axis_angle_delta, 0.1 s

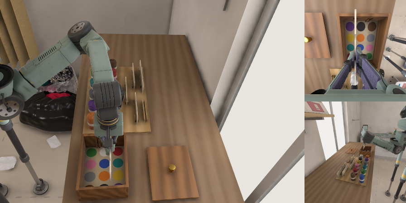R 599 -186 155, 0 0 -100, -100 0 0, 2. Base. Camera 627 -675 887, 13 68 -72, 99 -10 8

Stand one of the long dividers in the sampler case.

position: -0.1 -0.2 -0.9; rotation: -0.96 0.27 0.09 0.3; gripper: 0.0
base: 0.0 0.0 0.0
